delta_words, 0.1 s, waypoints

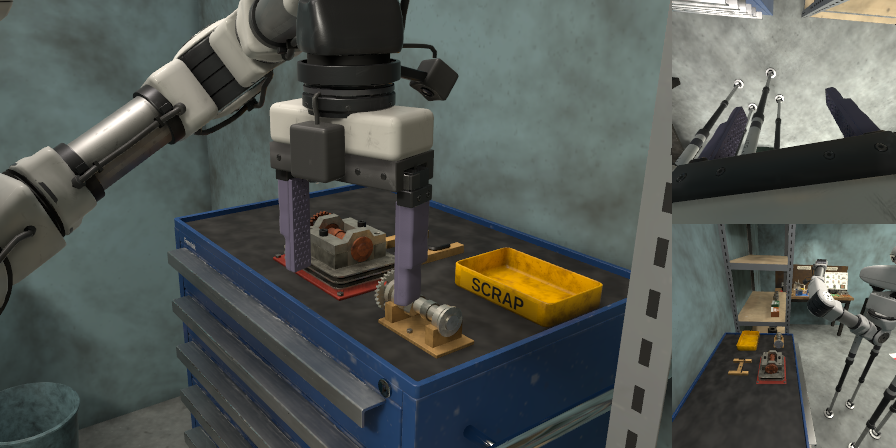R 9 195 468, 0 100 -1, 78 -1 -63, 92. Base. Camera 1357, 0 32 95, 100 1 0

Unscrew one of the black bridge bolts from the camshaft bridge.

R left 10 down 20 away 130 cw 11 close 70 B500500500
